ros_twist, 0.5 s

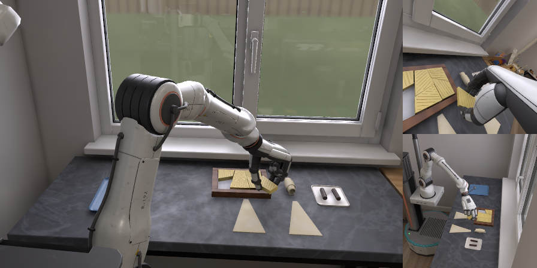R 626 -325 82, 5 -6 -100, 60 -80 8, 42, tips 22 34 177, 33 97 178, 9 97 178, -14 59 82, -31 59 74. Base. Camera -429 -220 696, 91 10 -39, 12 -99 1

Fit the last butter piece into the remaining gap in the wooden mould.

twist: {linear: {x: 0.099, y: 0.204, z: -0.001}, angular: {x: -0.05, y: 0.00, z: -1.04}}
gripper: {position: 0.027}
thumb: {thumb_x: 0.000, thumb_y: 0.000, thumb_z: 0.000}
index: {index_x: 0.000, index_y: 0.000, index_z: 0.000}
middle: {middle_x: 0.000, middle_y: 0.000, middle_z: 0.000}
ring: {ring_x: 0.000, ring_y: 0.000, ring_z: 0.000}
little: {little_x: 0.000, little_y: 0.000, little_z: 0.000}
cmd_vel: {linear: {x: 0.000, y: 0.000}, angular: {z: 0.000}}
